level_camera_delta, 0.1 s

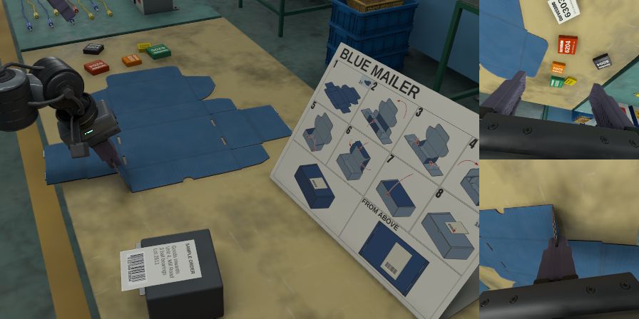R -246 575 764, 24 93 26, -89 32 -32, 2. L -448 440 1218, 38 89 25, -55 0 83, 94. Base. Camera 1489, 0 60 80, 100 0 0

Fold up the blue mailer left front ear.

R497503499499501503498 L499500500500500500500 B500500500
